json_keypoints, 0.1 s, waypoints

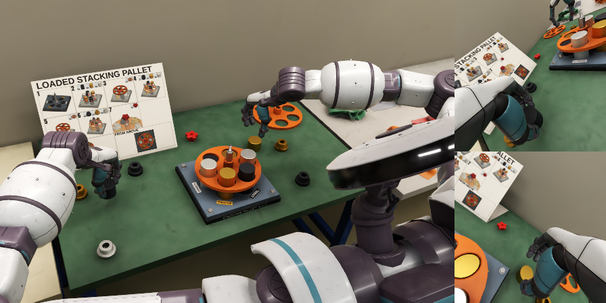R 806 -88 121, -1 0 -100, 99 14 -1, 54, tips 21 21 153, 33 95 155, 9 96 155. L 708 432 82, 0 0 -100, -83 56 0, 40, tips 22 -28 153, 34 -88 154, 8 -89 155. Base. Camera -185 485 921, 70 -34 -63, -37 -92 8
{"right": {"points": [806.3, -88.0, 241.4, 769.1, -93.3, 121.6, 842.3, -83.1, 121.2], "thumb": [21.5, 21.0, 153.1], "index": [33.4, 95.0, 154.6], "middle": [9.3, 95.6, 154.5]}, "left": {"points": [708.3, 432.7, 202.4, 682.9, 449.2, 82.5, 733.1, 415.5, 82.4], "thumb": [21.8, -27.8, 153.0], "index": [33.5, -88.0, 154.2], "middle": [8.1, -89.3, 154.6]}, "base": [0.0, 0.0, 0.000]}

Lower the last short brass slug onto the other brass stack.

{"right": {"points": [825.4, -102.2, 208.0, 789.0, -106.0, 87.8, 863.0, -98.5, 88.2], "thumb": [21.6, 21.1, 153.1], "index": [33.9, 95.7, 154.6], "middle": [9.3, 96.2, 154.6]}, "left": {"points": [725.2, 386.8, 224.4, 706.7, 400.8, 104.3, 742.9, 371.3, 104.4], "thumb": [23.9, -60.1, 143.3], "index": [31.6, -72.0, 150.3], "middle": [8.5, -72.2, 148.1]}, "base": [-0.1, 0.0, 0.000]}
